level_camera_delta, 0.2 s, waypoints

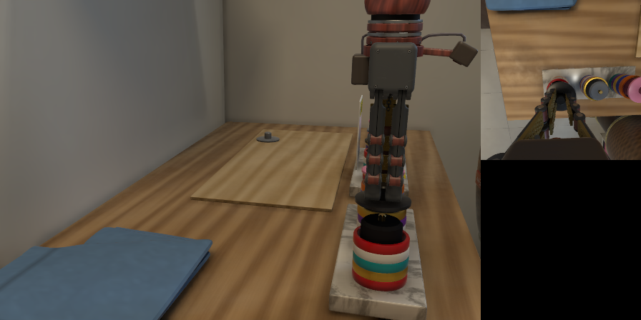R 185 207 617, 0 100 1, 27 -1 96, 19. Base. Camera 372, 0 27 96, 100 1 0

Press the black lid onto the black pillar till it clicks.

R500503492499500500490 B500500500
